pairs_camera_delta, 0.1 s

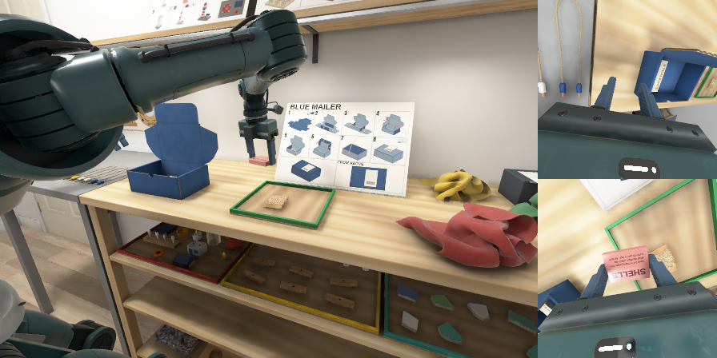R -20 -62 789, 12 89 44, 79 18 -59, 68. L -540 -123 935, 43 85 31, 83 -24 -49, 40. Base. Camera 321, -3 -94 -34

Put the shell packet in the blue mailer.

R: position x=-57 y=+5 z=-12 rotation rx=-0.1 ry=-2.8 rz=-1.0 grip=-10 | L: position x=+0 y=+0 z=+0 | base forward=+0 left=+0 turn_left=+0.0
